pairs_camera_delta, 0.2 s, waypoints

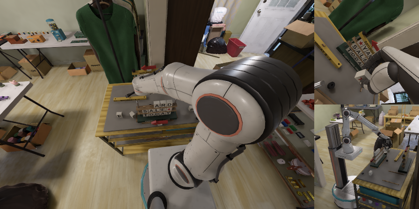R -49 -113 799, 29 35 89, -24 -87 42, 22, tips 21 44 176, 34 87 177, 9 87 177, -15 61 80, -31 60 72. Base. Head -6 53. Camera 798, 0 -60 -80

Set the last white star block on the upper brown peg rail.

position x=-20 y=+32 z=-37 rotation rx=-1.5 ry=+1.3 rz=+0.9 grip=-15 thumb thumb_x=+3 thumb_y=+26 thumb_z=-8 index index_x=-2 index_y=-11 index_z=-3 middle middle_x=-2 middle_y=-11 middle_z=-4 ring ring_x=+0 ring_y=+0 ring_z=+0 little little_x=+1 little_y=-1 little_z=+1 | base forward=+0 left=+0 turn_left=+0.0
